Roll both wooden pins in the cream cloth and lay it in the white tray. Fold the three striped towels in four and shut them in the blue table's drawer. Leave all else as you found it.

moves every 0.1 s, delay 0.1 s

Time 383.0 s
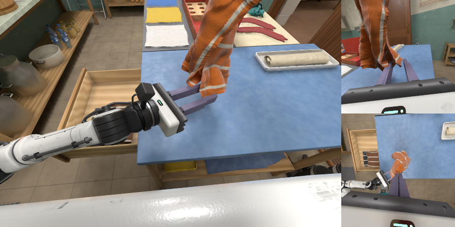C557 R527513325494600503599506492002e582473274 L529575318584517551552500414037e401580267 E495556

hold
hold
hold
hold
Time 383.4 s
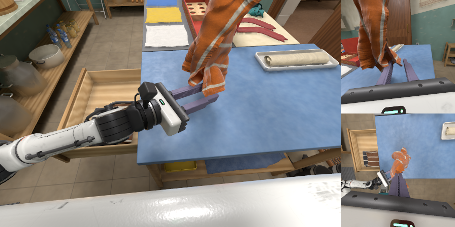C557 R527513325494600503599507492002e582473275 L530575319584517551552500414037e402581268 E495556

hold
hold
hold
hold
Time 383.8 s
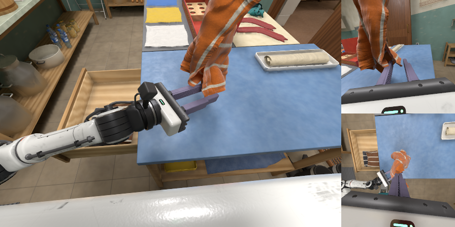C557 R527513325494600503599507492002e582473275 L530575319584517551552500415037e402581268 E495556

hold
hold
hold
hold
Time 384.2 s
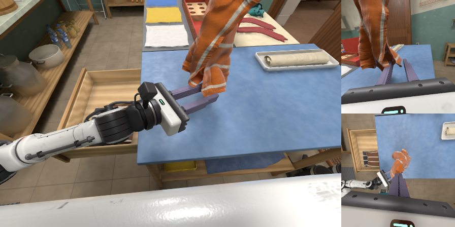C557 R527513325494600503599507492002e582473275 L530575319584517551552500415037e402581268 E495556

hold
hold
hold
hold
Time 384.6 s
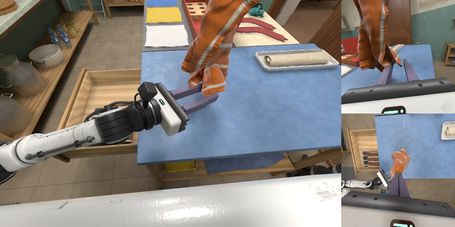C557 R527513325494600503599507492002e582473275 L530575319584517551552500415037e402581268 E495556

hold
hold
hold
hold
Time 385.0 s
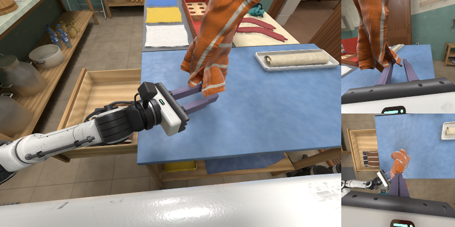C557 R527513325494600503599507492002e582473275 L530575319584517551552500415037e402581268 E495556

hold
hold
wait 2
L500500500500500500491
hold
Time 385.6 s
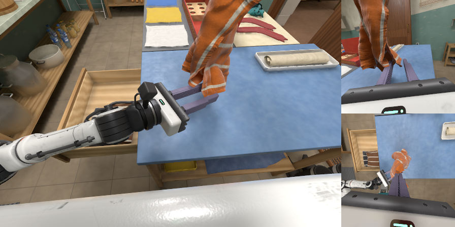C557 R527513325494600503599507492002e582473275 L530575319584517551552500415037e402581268 E495556

hold
hold
hold
hold
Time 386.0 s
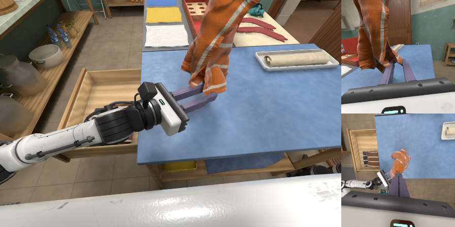C557 R527513325494600503599507492002e582473275 L530575319584517551552500415028e402581268 E495556

L500500500500500500493
hold
hold
hold
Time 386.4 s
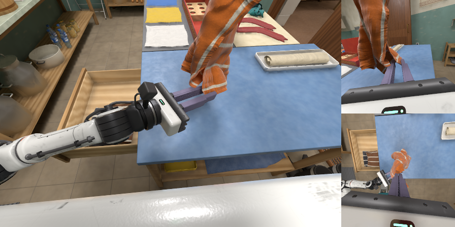C557 R527513325494600503599507492002e582473275 L530575319584517551552500415021e402581268 E495556

L500500500500500500493
hold
hold
hold
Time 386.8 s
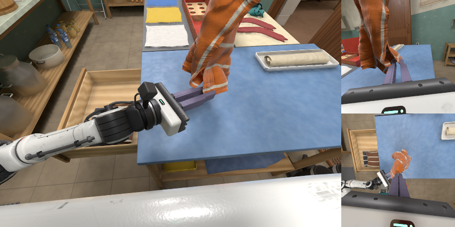C557 R527513325494600503599507492002e582473275 L530575319584517551552500415014e402581268 E495556

L500500500500500500494
hold
hold
hold
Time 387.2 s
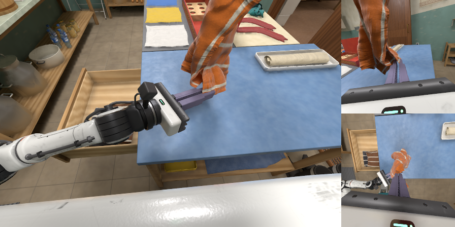C557 R527513325494600503599507492002e582473275 L530575319584517551552500415007e402581268 E495556

L500500500500500500495
hold
hold
hold
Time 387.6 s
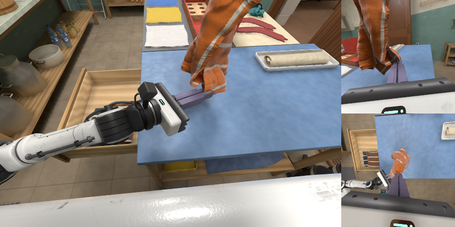C557 R527513325494600503599507492002e582473275 L530575319584517551552500415002e402581268 E495556

hold
hold
hold
R501501499501498500500 L497499499499501501500
R502502498501496500500 L493499498498501502500e490485506
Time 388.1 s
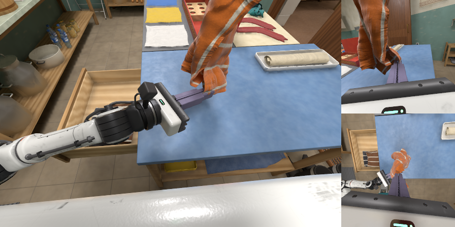C557 R527513325494600503599507492002e582473275 L530575319584517551552500415002e402581268 E495556

R502503498500494500500 L490499497498502503500e487481506
R501503497500493500500 L489498496499502504500e486480504
R501504497501492500500 L487498496499503505500e485477503
R502504496501491500500 L486498496498503505500e484474503
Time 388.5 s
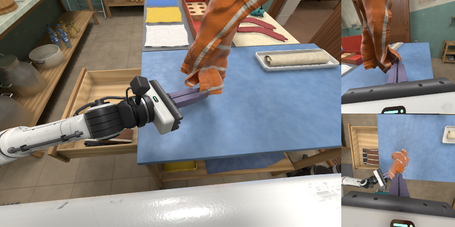C557 R528514324494600504600506501002e585473274 L526575317584522549550500413002e397573270 E495556

R503504496501490500500 L486498495497503505500e483472503
R503505496501489500500 L485497495497504506500e483470501
R502505496500489500500 L484497494498504506500e483468499
R502505496500489499500 L483497494498504506500e484466498
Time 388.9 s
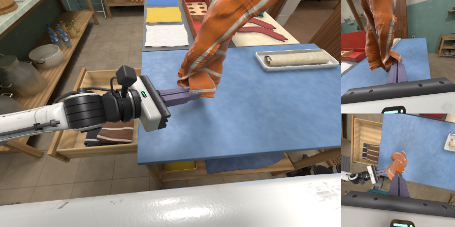C557 R529517322493600505598506518002e589475274 L518573315585532543545501411002e387558270 E495556

R503506495501488499500 L482497494497504507500
R503506495501487500500 L482496494497504507500
R503505495501487500500 L482497494497504507500
R503506495501487500500 L481497494497504507500
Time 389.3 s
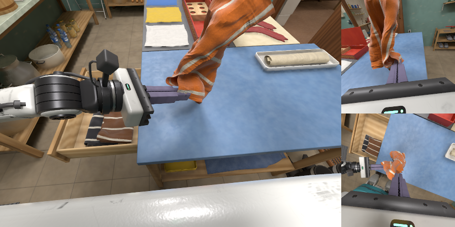C557 R530519321493600504594505534002e591476275 L511572313583541538540502409002e382546269 E495556

R503506495501487500500 L481496494497504507500
R503506495501488500500e508503498 L482496494497504507500
R503506495501488500500e507502498 L483496494497504507500
R503506494501488500500 L483496493498503507500
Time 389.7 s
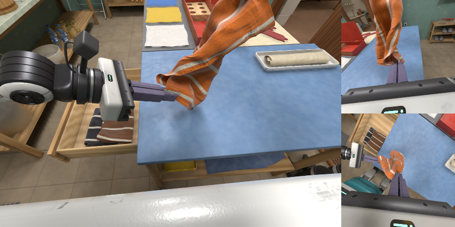C557 R532522318492600505586505552002e595478274 L503570310580551531535502406002e378535264 E495556

R503506494500488500500 L484496493498503507500
R502505495500488500500 L486496494497503507500
R502506495501489500500 L487495495498503506500
R503506495501490500500 L488494495498503506500
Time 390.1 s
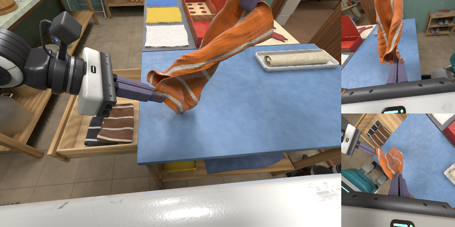C557 R533525316491600504573504568002e600481275 L495568307575561525530502405002e375530260 E495556

R503505495501490500500 L489494495498503507500
R502506495500489500500 L489494496498503507500
R502506495500489500500 L490493495498502507500e501488500
R502506494501490500500 L490492494499502507500e501486499
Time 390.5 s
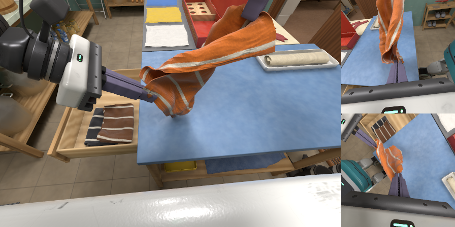C557 R534527314490599504563503578002e602483275 L490565305571568521526503403002e375527259 E495556

R503506494501490500500 L490491494499502507500e502488500
R503506494501489501500e508504497 L489490495498502507500
R502507493500489501500 L489490495498503508500
R503507493500489500500 L490489494498503508500
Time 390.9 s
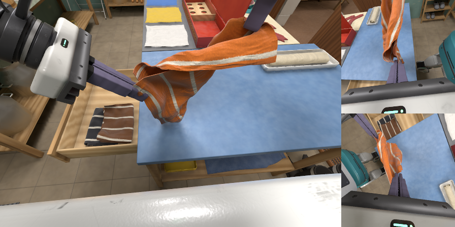C557 R535530311489599504549502587002e605485274 L486561303563575517523503403002e376522259 E495556

R503507493501489500500 L490489495499502508500
R503507493501489500500 L490489495499502508500
R503507493500489500500 L491488495498502507500
R502507494500489500500 L491488495498502507500
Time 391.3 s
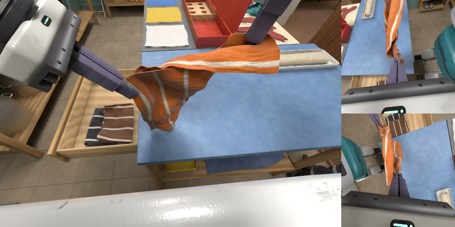C557 R536533308488599503534501594002e608488274 L481556300554583514519504402002e378517261 E495556

R502507494501489501500 L491488495499502508500
R503507494501490501500 L491488495499502508500
R503506494500491500500 L492488495499502507500
R502506494500491500500e504502497 L492488495499502507500
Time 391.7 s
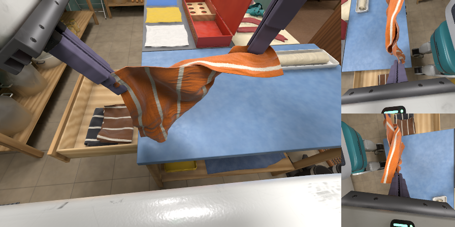C557 R537536305487599502518500598002e611492274 L477551298545589510516503401002e381512263 E495556

R502506494500491500500 L492489495499502506500
R502505494501491500500 L493489496499502506500
R502505495501492500500 L493490497499502506500
R502505496500493500500 L494491497499502505500
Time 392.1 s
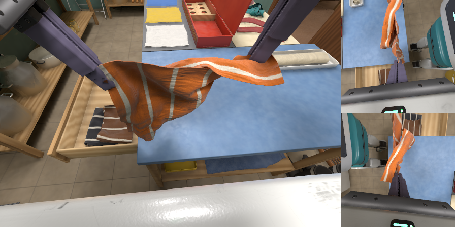C557 R538539302487599501503499600002e614493273 L473545295535593507512503401002e384506264 E495556

R502504496500494500500 L495492497499501504500
R502504496500494500500 L495493497499501504500
R502503497500495500500 L495494497499501503500
R501502498500496500500 L496496499500501503500
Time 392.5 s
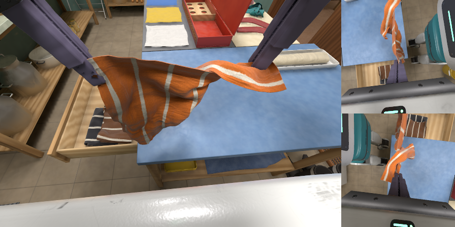C557 R539541301486599500494499600002e615495273 L471542294529596505510502401002e386503265 E495556

L498498500
hold
hold
hold
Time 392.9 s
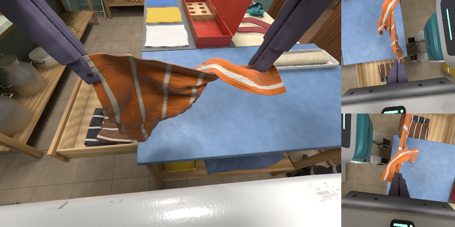C557 R539541300486599499491499600002e615495273 L470541294527596505510503401002e387503265 E495556

hold
hold
hold
hold
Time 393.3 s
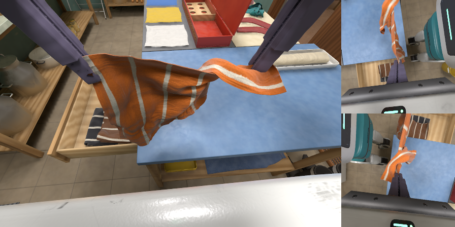C557 R539541300486599499491499600002e615495273 L470541294527596505510503401002e387503265 E495556

hold
hold
hold
hold
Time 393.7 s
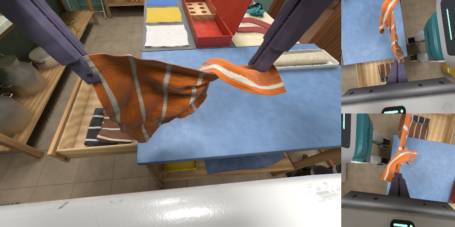C557 R539541300486599499491499600002e615495273 L470541294527596505510503401002e387503265 E495556

hold
hold
hold
hold
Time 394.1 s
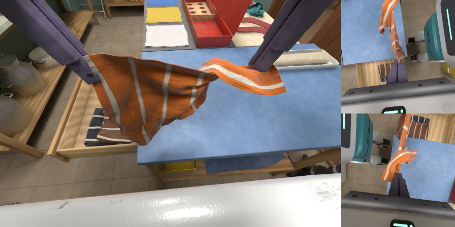C557 R539541300486599499491499600002e615495273 L470541294527596505510503401002e387503265 E495556

hold
hold
hold
hold
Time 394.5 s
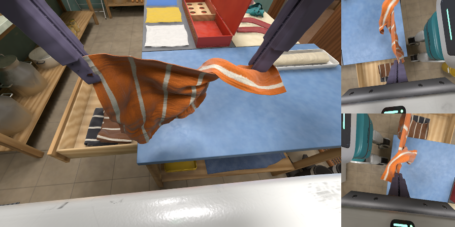C557 R539541300486599499491499600002e615495273 L470541294527596505510503401002e387503265 E495556

hold
hold
hold
R499502501500500501500 L501497501
R497504503500500502500 L502495503
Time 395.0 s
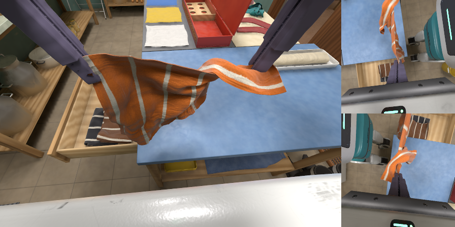C557 R539541300486599499491499600002e615495273 L470541294527596505510503401002e387503265 E495556

R496505504500500503500 L503494504500500501500
R495506504500500504500 L504493505
R495507504500499505500 L504491505500500501500e508491503
R494507505500499505500 L504490506500500501500e509490503
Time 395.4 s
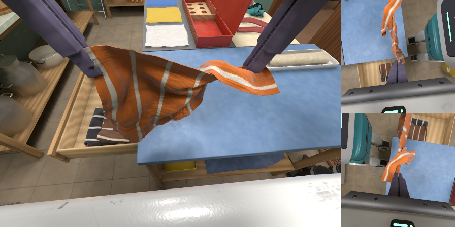C557 R537544302481598499491499600002e617498274 L472538296526597505510503401002e390500267 E495556

R493507506500500505500 L505490506500500502500
R493508507500500506500 L505490507
R493509507500500507500 L506489508500500501500
R492509507500500507500 L506488508500500502500
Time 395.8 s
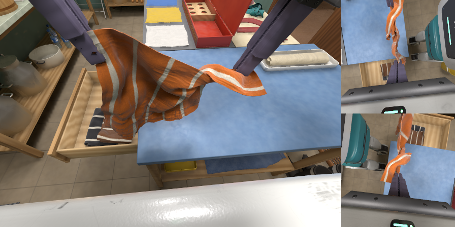C557 R535547304474597499491499600002e618501274 L474534298524597505510503401002e394497269 E495556

R492509507500500506500 L506487508
R492509507500500506500 L505488508500500502500
R492509507499500507500 L505488508
R492509507499500507500 L506487508500500502500
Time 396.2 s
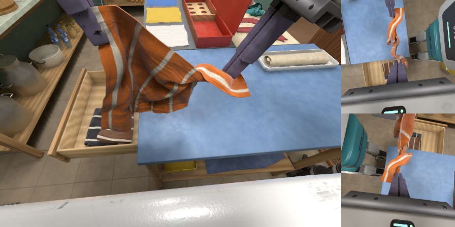C557 R531551308465594499492498600002e620505275 L476529302521598504510502401002e399494271 E495556

R493509507500500507500 L506487508
R493509506500500506500 L506488507500501502500
R493508506500500506500 L506488507
R494508506500500506500 L505489507500500502500
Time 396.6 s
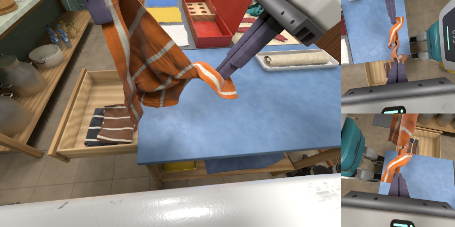C557 R527556311454589498492498600002e622511275 L479522306518598504509502400002e407490274 E495556

R494508505500500505500e503505498 L504489506e513490499
R495507504500500505500 L504490505500500502500e513491499
R495506503500499505500 L504490505
R496506503500499504500 L504491505501500501500
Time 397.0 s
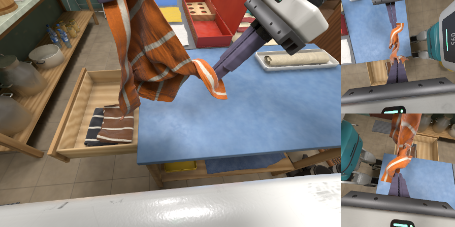C557 R525558313448585498492498600002e623513275 L481518308515599503509502400002e412486274 E495556

R498505503500500503500 L503492503500500501500
R499504501500500503510 L502493502500500501500
R499504500499500502507 L502494502500500501500
R500504500499500501514 L501494502500500501500e507492496
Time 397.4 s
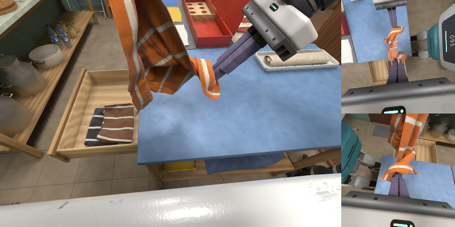C557 R524561314442582497492498600002e624516275 L482514310513599504509502400002e417484275 E495556

R500503500500500501500 L501494501500500501500
R501502500501500501512 L502495500
R501502500500500501500 L501496501500500501500
R501502500500500501507 L500496501e506494497
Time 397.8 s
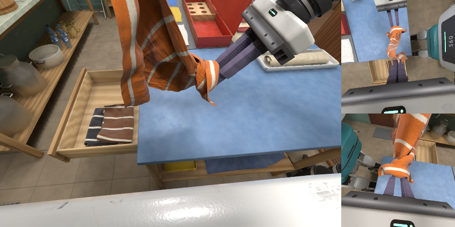C557 R524562314441581497492498600025e625517274 L483512310512599504509502400002e419482274 E495556

R502502501500500501500 L501496501500500501500e505494496
R502502500500500501508 L501497500e505496499
R502502500500500501500 L501498500500500501500
R502502500500500502503 L501498501
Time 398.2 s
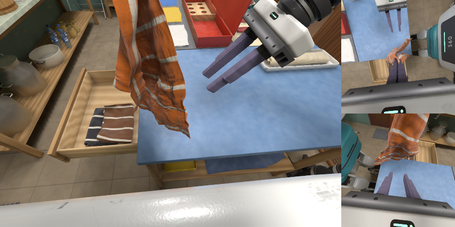C557 R524563314440580497492498600040e626518273 L483510311510599503510502400002e422480273 E495556

R503503500500500503500 L501497501
R505504500500500503500
R508504501499500503500 L501499500
R511505501499500504504 L501498500499500501500
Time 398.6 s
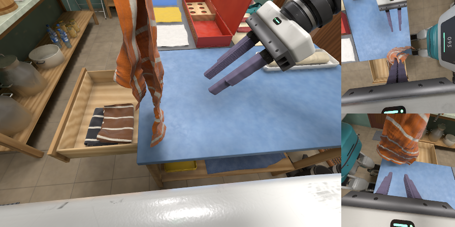C557 R526564314437578497492498600043e628520271 L483509311510599503510502401002e422480273 E495556

R513506501499500505500 L501498501
R515506501499500506500 L501499501
R517506502500499506500 L500499500
R518506502499499506505 L500498500
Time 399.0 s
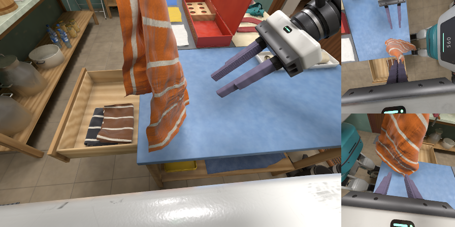C557 R532567315430571495492499600047e633526264 L484509311509600502510502400002e424479273 E495556

R519506502499500506500 L501498500
R520506502499500506500
R520506501499500506500 L501499500500501501500
R519506501499500506504 Le503495496
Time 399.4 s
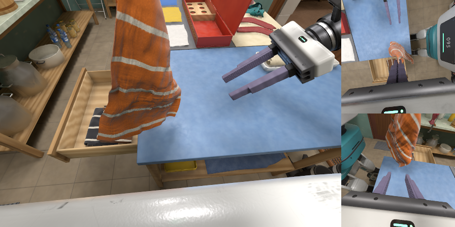C557 R540569315424565494491499600052e635529259 L484508311509600502510502400002e425479273 E495556

R518506502499500506500 L501499501
R517505502499500505500
R515505501499500504500 L500499500
R513504501499500504505
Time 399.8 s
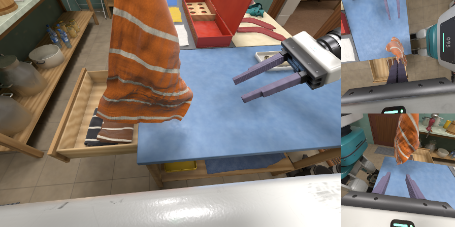C557 R549572316418557493492500600056e637532253 L484508311508600502509502400002e426478272 E495556

R511503501500499503500 L500499500
R508503501500500502500
R504502500
R501500500500500501500
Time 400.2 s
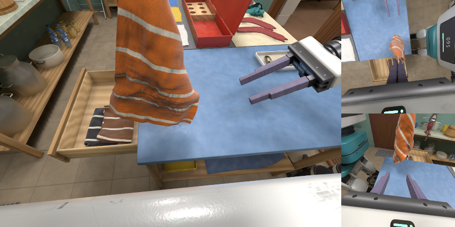C557 R553573317416554493491500600061e637533252 L484508311508600502509502400002e426478272 E495556

R500500500
R500500500
hold
hold
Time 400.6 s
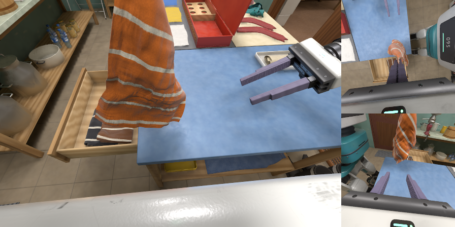C557 R553573316415553493491500600061e637533251 L484508311508600502509502400002e426478272 E495556

hold
hold
hold
hold
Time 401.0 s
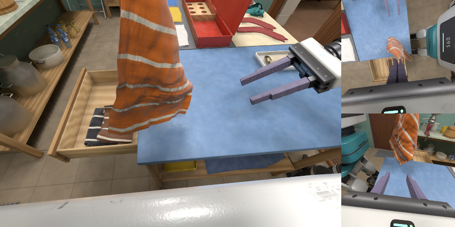C557 R553573317415553493491500600061e637533251 L484508311508600502509502400002e426478272 E495556

hold
hold
hold
hold
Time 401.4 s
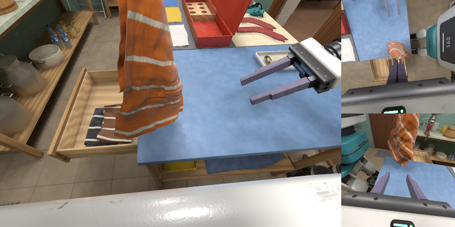C557 R553573317415553493491500600061e637533251 L484508311508600502509502400002e426478272 E495556

hold
hold
hold
hold
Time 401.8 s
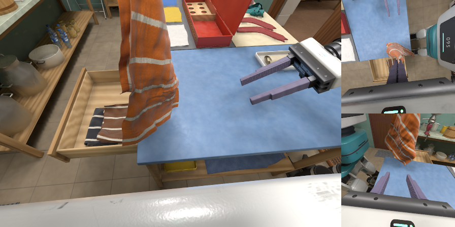C557 R553573317415553493491500600061e637533251 L484508311508600502509502400002e426478272 E495556

hold
hold
hold
hold
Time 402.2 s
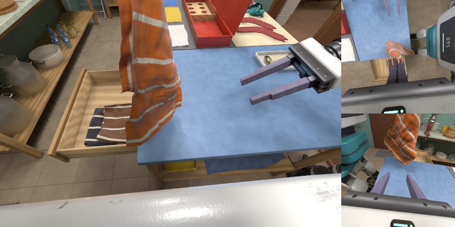C557 R553573317415553493491500600061e637533251 L484508311508600502509502400002e426478272 E495556

hold
hold
hold
hold
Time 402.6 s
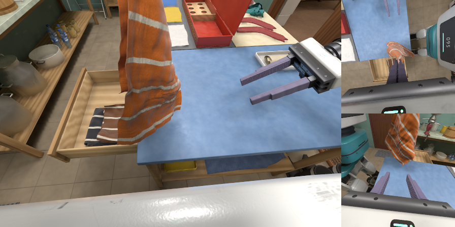C557 R553573317415553493491500600061e637533251 L484508311508600502509502400002e426478272 E495556

hold
hold
hold
hold
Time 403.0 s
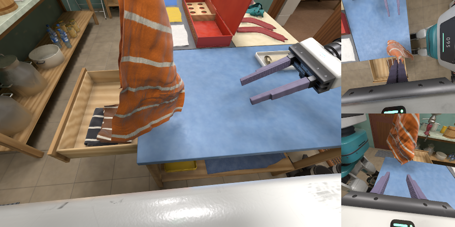C557 R553573317415553493491500600061e637533251 L484508311508600502509502400002e426478272 E495556

hold
hold
hold
hold
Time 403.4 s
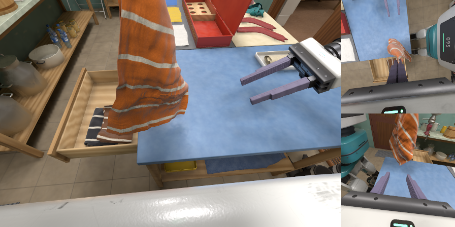C557 R553573317415553493491500600061e637533251 L484508311508600502509502400002e426478272 E495556

hold
hold
hold
hold
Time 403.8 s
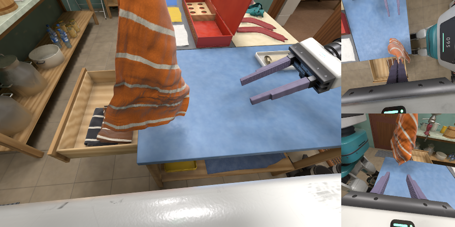C557 R553573317415553493491500600061e637533251 L484508311508600502509502400002e426478272 E495556

hold
hold
hold
hold
